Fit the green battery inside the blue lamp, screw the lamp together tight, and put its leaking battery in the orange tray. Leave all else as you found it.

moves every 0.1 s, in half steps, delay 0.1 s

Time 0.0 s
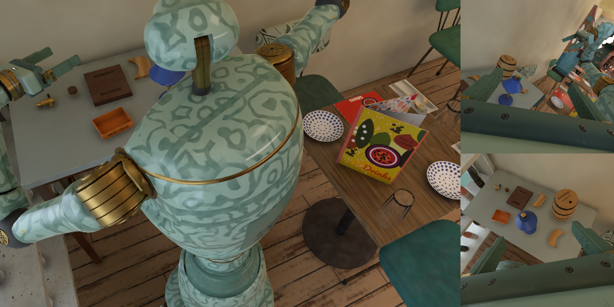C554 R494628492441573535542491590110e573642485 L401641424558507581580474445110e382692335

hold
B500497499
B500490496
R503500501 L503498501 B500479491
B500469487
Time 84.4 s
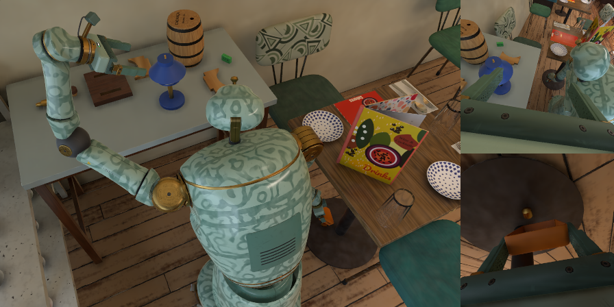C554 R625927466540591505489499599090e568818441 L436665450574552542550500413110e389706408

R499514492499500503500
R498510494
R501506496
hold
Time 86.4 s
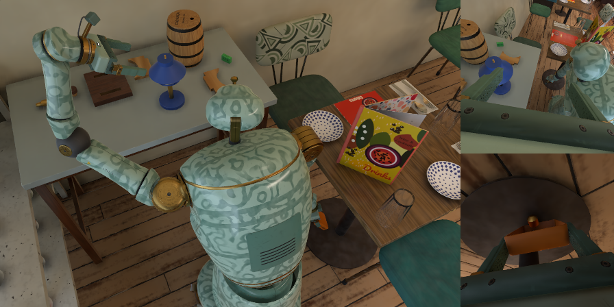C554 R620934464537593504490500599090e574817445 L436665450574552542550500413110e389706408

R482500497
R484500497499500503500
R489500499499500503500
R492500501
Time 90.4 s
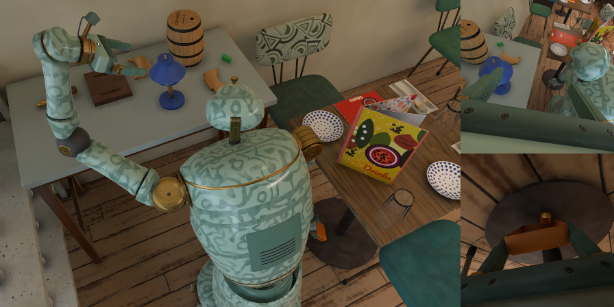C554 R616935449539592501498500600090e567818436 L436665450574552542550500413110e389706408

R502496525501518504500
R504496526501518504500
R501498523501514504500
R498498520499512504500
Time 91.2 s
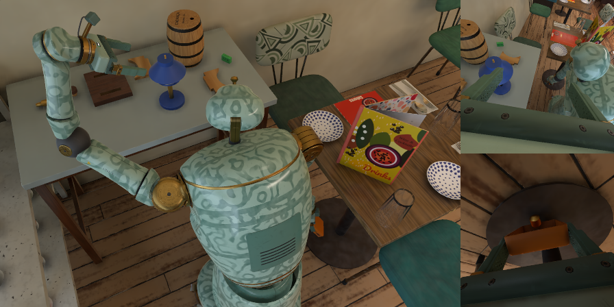C554 R615934457533594495515499599090e568818443 L436665450574552542550500413110e389706408

R482498504
R482498502
R482500504501500502500
R482500504
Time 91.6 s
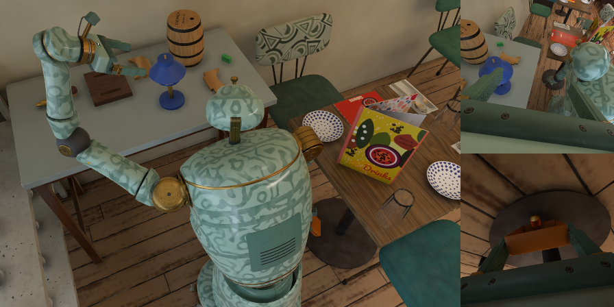C554 R611934457532595495516500599090e564818443 L436665450574552542550500413110e389706408

R482500502501496502500
R483498499501490502500
R488498496501482502500
R489498493501474502500
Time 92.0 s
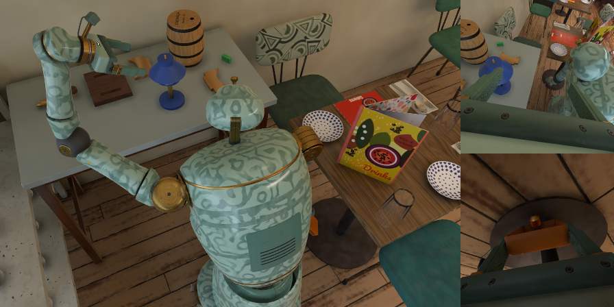C554 R608934458531595497511499599090e561818442 L436665450574552542550500413110e389706408

R493498492501472502500
R493498492499472503500
R492498490499472503500
R492500490499470503500
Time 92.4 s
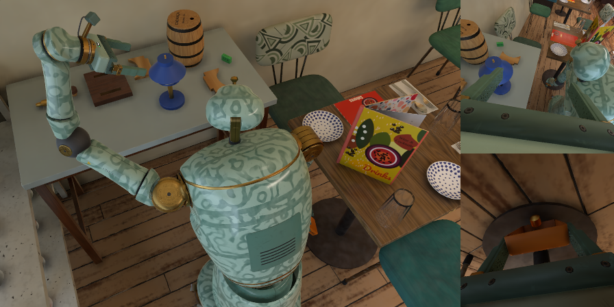C554 R606933456530595503491500600090e560818436 L436665450574552542550500413110e389706408

R494500489501470502500
R495498491501472502500
R495498491499472504500
R497498491499470503500
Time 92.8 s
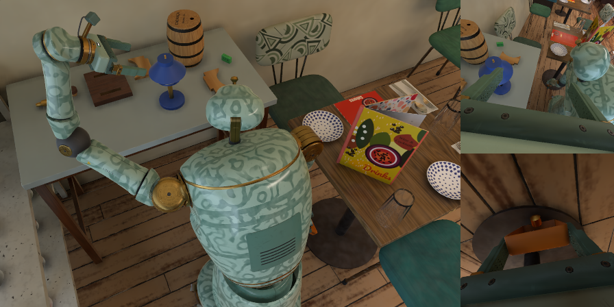C554 R605933454527596509470500595090e561818429 L436665450574552542550500413110e389706408

R496498489499470503500
R496498489499472503500
R497498491499472503500
R497500491499472503500
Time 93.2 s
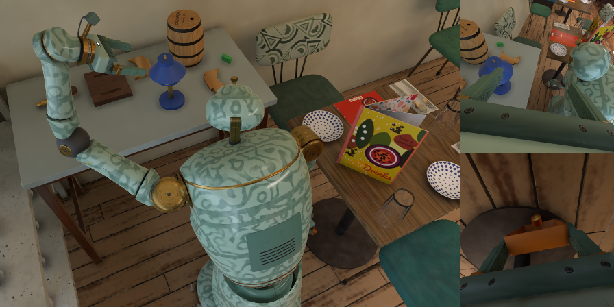C554 R604933452523597513450500587090e564817422 L436665450574552542550500413110e389706408

R497500491499474503500
R499498492501480502500
R501496496501488502500
R502496499500494500500
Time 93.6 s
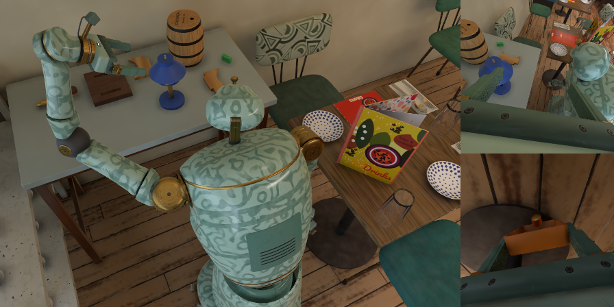C554 R604933451519597516436500577090e568816418 L436665450574552542550500413110e389706408

R505496503
R506494504500498500500
R506494506
R506496504
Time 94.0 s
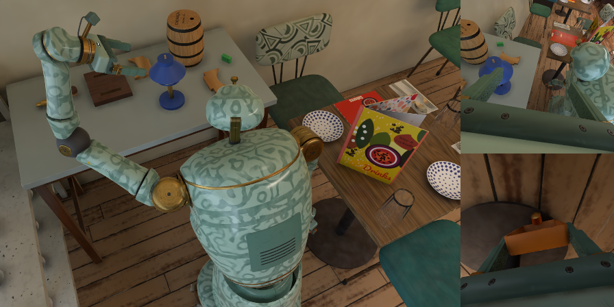C554 R605932451519597516435500576090e569816417 L436665450574552542550500413110e389706408

hold
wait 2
R501498502
R502498506 B499502500
R503500509 B497504500
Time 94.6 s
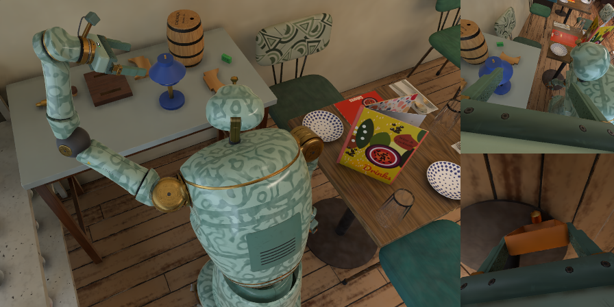C554 R605932452519597516435500576090e570816417 L436665450574552542550500413110e389706408

R506498513 B494506500
R508498518 B493507500
R509498522 B492509500
R511500526 B491510500
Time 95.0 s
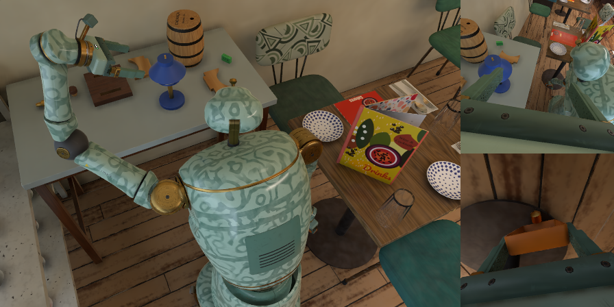C554 R605932452519597516435500576090e569816416 L435665448574552542550500413110e387706405

R511498528 B490511500
R511498528 B489511500
R511500528 B489511500
R511500528 B490511500
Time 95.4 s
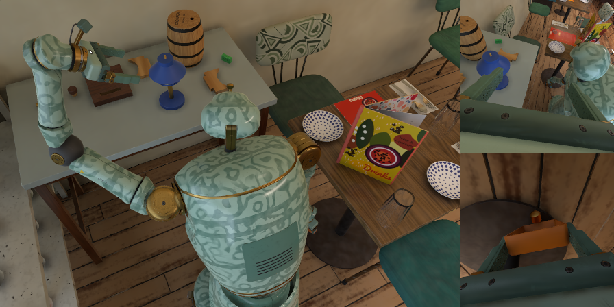C554 R605932452519597516435500576090e569817415 L432665442574552542550500413110e385706400

R511498528 B490511500
R511498526 B490511500
R510498524 B491509500
R508500516 B493508500
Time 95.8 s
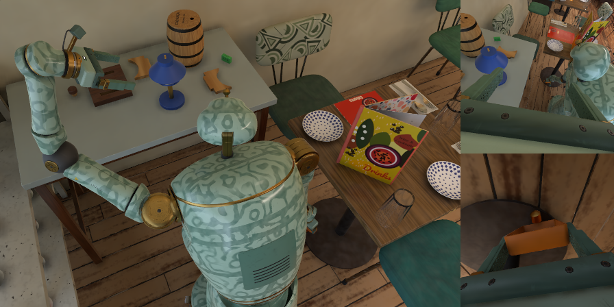C554 R605932452519597516435500576090e569817414 L430665436574552542550500413110e383706394

R507500515 B495506500
R503498509 B496504500
R504498505 B498502500
hold
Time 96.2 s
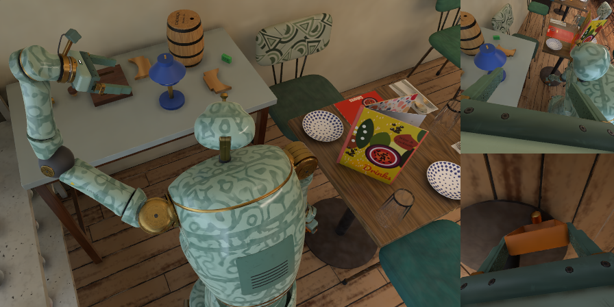C554 R605932452519597516435500576090e569817414 L428665433574552543550500413110e381706391

hold
hold
hold
hold
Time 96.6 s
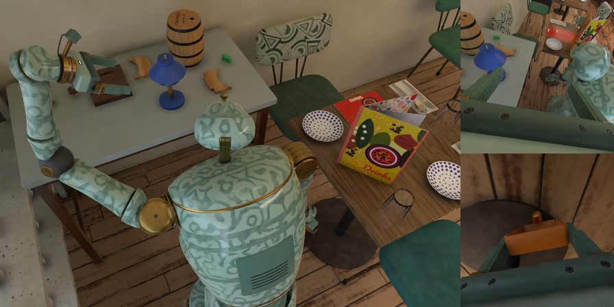C554 R605932452519597516435500576090e569817414 L428665433574552542550500413110e381706390

hold
R496502501
R494504502500502500500
R492504502
R492504502
R492502501
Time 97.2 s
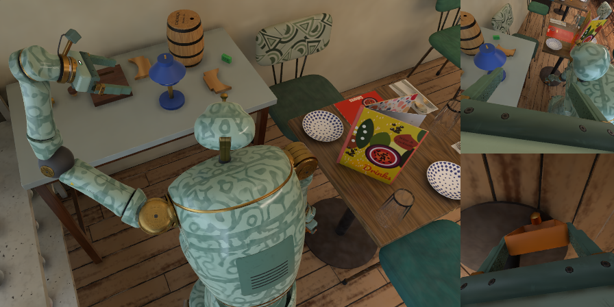C554 R604933452519597516435500576090e569817415 L428665433574552542550500413110e381706390

R495500497
R496500493500492500500
R498498492500484500500
R499498492500480500500
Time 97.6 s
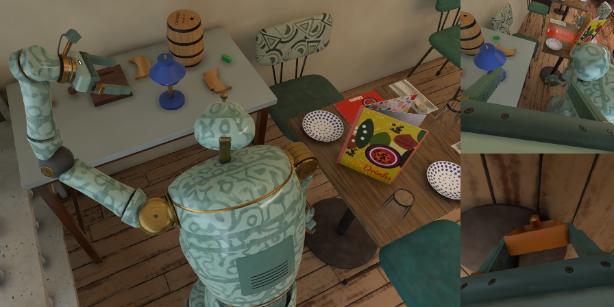C554 R603933451518597516434500575090e568817415 L428665433574552542550500413110e381706390

R499498492501480502500
R501500491501480502500
R500500494500480500500
R499500492498478501500
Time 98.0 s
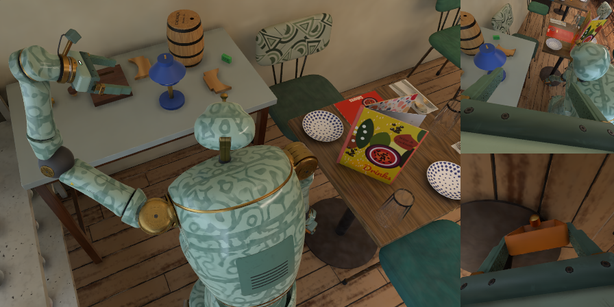C554 R603933450515597519424500565090e571817412 L428665433574552542550500413110e381706390

R502498493498478501500
R503498491498480501500
R500498494500480500500
R500498494500480500500
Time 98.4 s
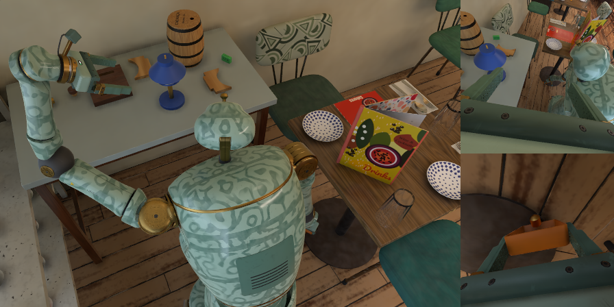C554 R603933448512597519415500552090e574816410 L428665433574552542550500413110e381706390

R502498493501480502500
R502500493499480503500
R504500492498480501500
hold
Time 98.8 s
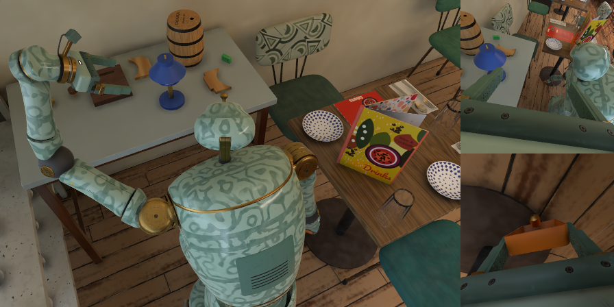C554 R603933447509597521408500539090e578815410 L428665433574552542550500413110e381706390

R501498497500496500500
R500498500
hold
hold
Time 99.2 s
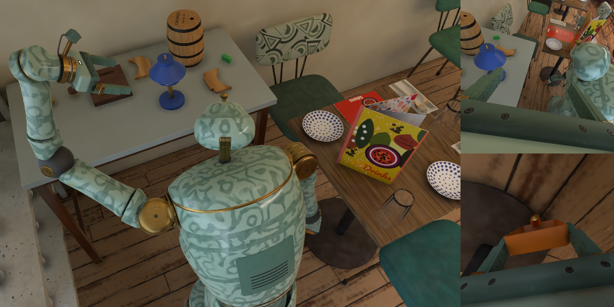C554 R603933447508598521406500534090e580815409 L428665433574552542550500413110e381706390

hold
hold
R498500501
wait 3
R502498499500492500500
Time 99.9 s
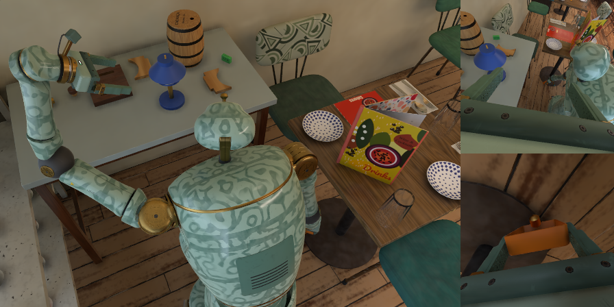C554 R603933447508598521406500534090e579815410 L428665433574552542550500413110e381706390

R503498497500486500500
R503498495500482500500
R502500493500482500500
R504500494500482500500
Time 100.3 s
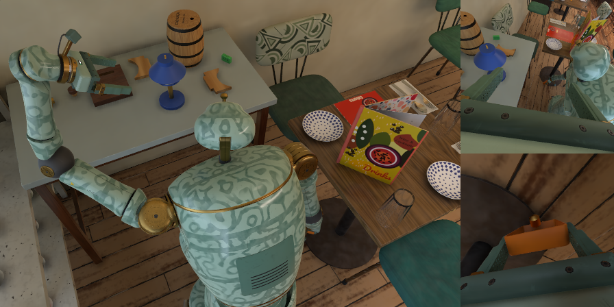C554 R603933446506598521403500524090e581814410 L428665433574552542550500413110e381706390

R504498494500484500500
R504498494500484500500
R504498494500482500500
R505500496500482500500
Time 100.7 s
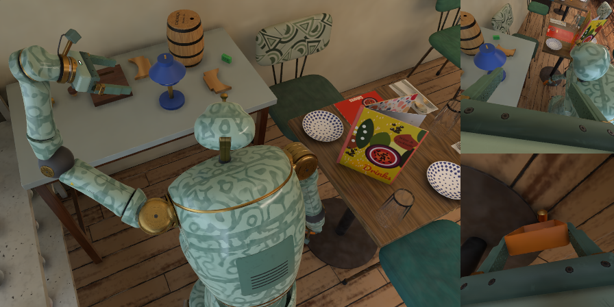C554 R604933445503598522401500512090e584813410 L428665433574552542550500413110e381706390

R503500497501482502500
R503500497501482502500
R503498497500484500500
R501498497502490499500
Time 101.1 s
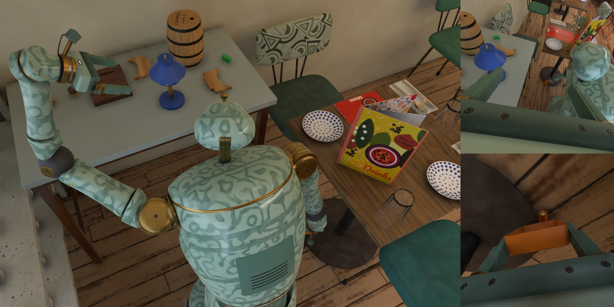C554 R605933444499597522400500499090e585813412 L428665433574552542550500413110e381706390

hold
R501500497500500500500
hold
hold
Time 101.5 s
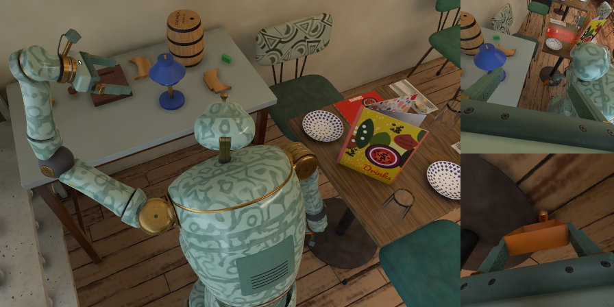C554 R605933444499597523400500496090e585813412 L428665433574552542550500413110e381706390

R501496502500498500500
R501492504498498501500
R502484506496496499500
R501478508496494499500
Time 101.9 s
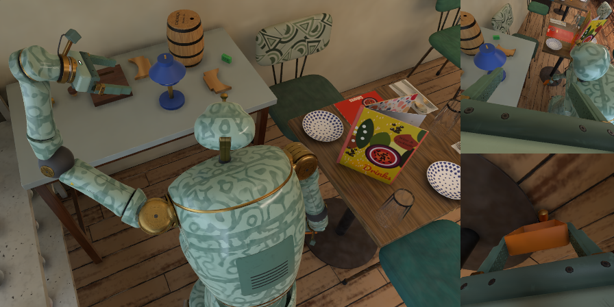C554 R605932445499598522400500495090e586812411 L428665433574552542550500413110e381706390

R501476508496492501500
R501476510496494501500
R501480508497496499500
R501486504497496499500
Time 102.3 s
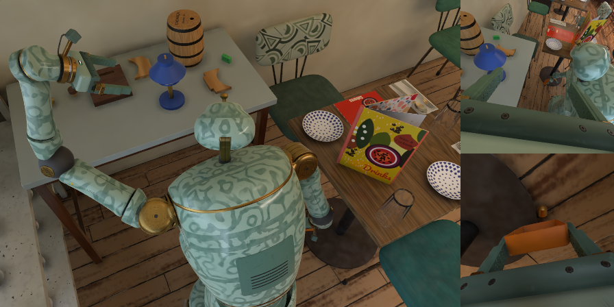C554 R606927446498598518400500491090e590810406 L428665433574552542550500413110e381706390

hold
hold
hold
hold
Re484506495
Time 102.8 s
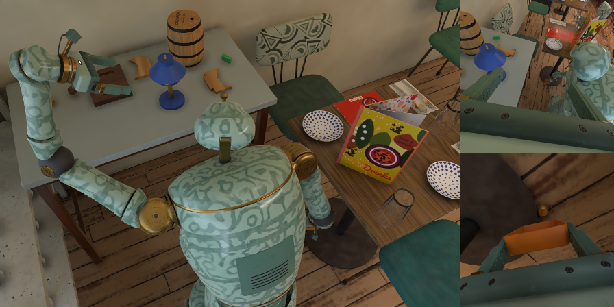C554 R606926447498598517401500489090e591809405 L428665433574552542550500413110e381706390

R499498503e468514492
Re460516494
Re460516499
R500500500e460514500
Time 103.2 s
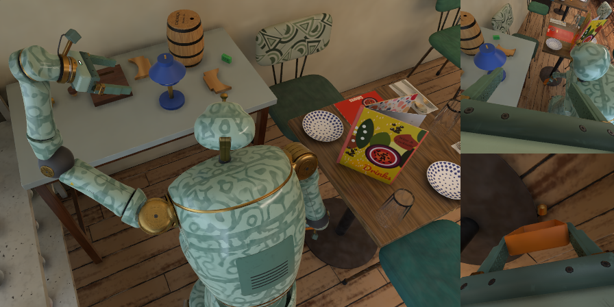C554 R606926447498598517401500489090e586811404 L428665433574552542550500413110e381706390

Re460514505
Re461514509
Re463512510
R500500500500500500500
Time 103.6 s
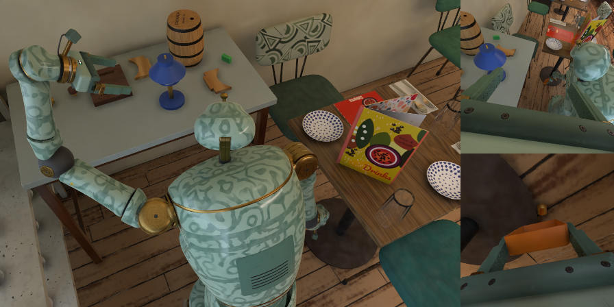C554 R606926447498598517401500489090e578814404 L428665433574552542550500413110e381706390

hold
hold
hold
R498498501500496500500
R496498501499490498500
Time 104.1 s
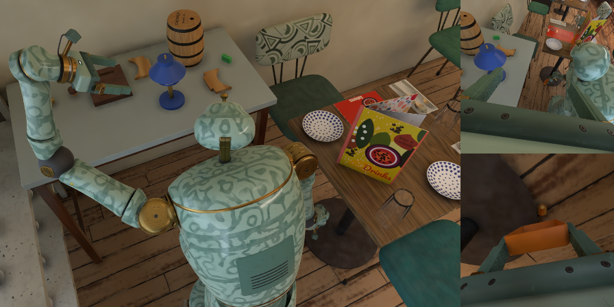C554 R606926447498598517401500489090e575815405 L428665433574552542550500413110e381706390

R494498502497480497500
R492500501496470495500
R492500502496466493500
R491498503496464493500
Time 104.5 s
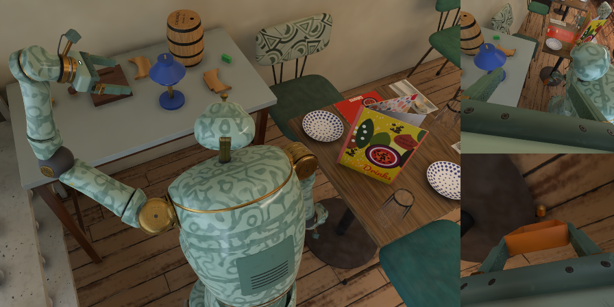C554 R604926447498599515403502476090e576815405 L428665433574552542550500413110e381706390

R491498503494464494500
R490498501494464494500
R490498501496464493500e496502499
R490500501496464493500e496502499
